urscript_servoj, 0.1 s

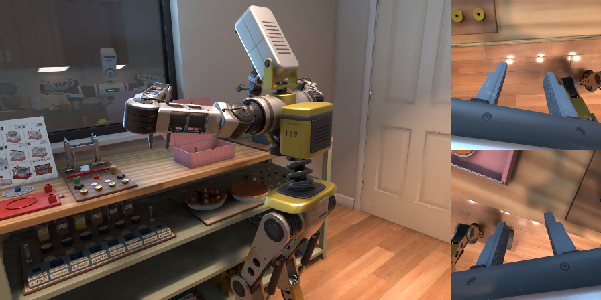R joints 102 58 -79 128 93 -97 45, 381 -202 196, 28 0 -96, 41 -91 12, 49. L joints 134 78 -118 127 94 -86 22, 376 312 175, 27 0 -96, -41 -91 -11, 51. Torso joints 416. Base. Camera -610 892 453, 70 -66 -27, -69 -72 -4
servoj([1.7808, 1.0044, -1.3867, 2.2301, 1.6153, -1.6973, 0.7873]) # right
rq_move(141) # right
servoj([2.3361, 1.3607, -2.0682, 2.2140, 1.6418, -1.5036, 0.3913]) # left
rq_move(138) # left
set_torso([0.416])
set_base([0.000, 0.000, 0.0000])

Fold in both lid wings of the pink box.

servoj([1.7803, 1.0024, -1.3879, 2.2273, 1.6146, -1.6980, 0.7864]) # right
servoj([2.3358, 1.3627, -2.0684, 2.2140, 1.6407, -1.5027, 0.3895]) # left
set_base([-0.002, 0.000, -0.0841])
